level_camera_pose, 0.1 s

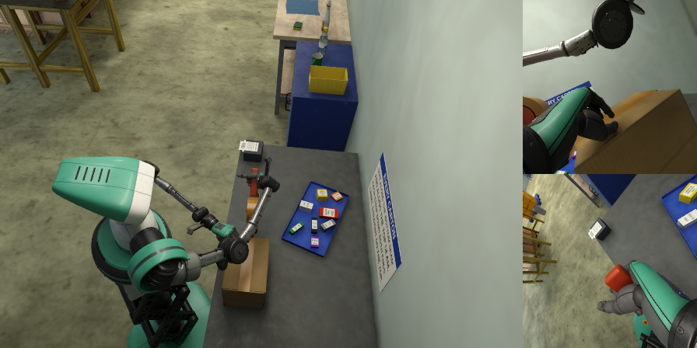R -44 1320 1113, -88 33 34, 48 64 61, 0, tips 17 22 128, 19 35 75, 5 33 74, -8 28 72, -24 26 70. L -79 1454 795, 50 69 -52, -64 70 31, 0, tips 16 -36 124, 16 -59 125, 6 -44 74, -10 -40 66, -21 -39 60. Base. Camera 2457, 2 76 65, 100 -3 0
R489830528412533534548564561000t500500500i500500500m500500500r500500500l500500500 L480864449550569448436570531000t500500500i500500500m500500500r500500500l500500500 B500500500

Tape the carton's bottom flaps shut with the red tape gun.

R489835528413535533549567557000t501508499i500500495m500500494r500501496l498499489 L480866449549570449435569532024t494524503l499500500
